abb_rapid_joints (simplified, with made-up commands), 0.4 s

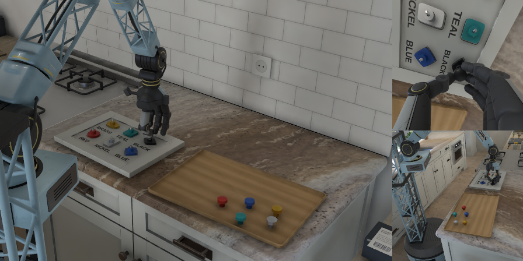R joints 9 49 2 97 -2 34 1, 752 -88 981, 0 1 -100, 99 -12 0, 21, tips 0 -18 173, 30 16 174, 0 27 178, -30 29 178. Torso joints 680. Camera -864 -718 1913, 85 25 -47, 29 -96 2
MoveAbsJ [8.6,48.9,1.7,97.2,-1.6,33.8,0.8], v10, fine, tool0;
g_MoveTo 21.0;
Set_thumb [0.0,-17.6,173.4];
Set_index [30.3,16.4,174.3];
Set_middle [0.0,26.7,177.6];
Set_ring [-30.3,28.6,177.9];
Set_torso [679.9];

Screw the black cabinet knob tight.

MoveAbsJ [-0.8,49.2,-10.3,97.6,13.7,34.9,37.9], v150, fine, tool0;
g_MoveTo 6.1;
Set_thumb [0.0,10.0,157.8];
Set_index [30.3,0.5,167.2];
Set_middle [0.0,6.9,171.1];
Set_ring [-30.3,28.9,178.0];
